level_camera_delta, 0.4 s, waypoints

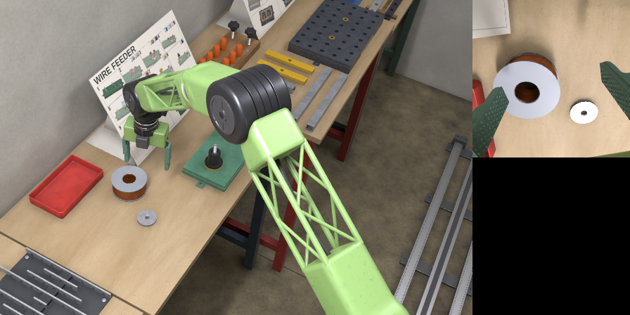R -132 1251 1157, 0 100 0, 98 0 -20, 104. Base. Camera 1352, 7 72 69, 100 -9 0

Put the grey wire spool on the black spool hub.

R451531481500499501500 B500500500
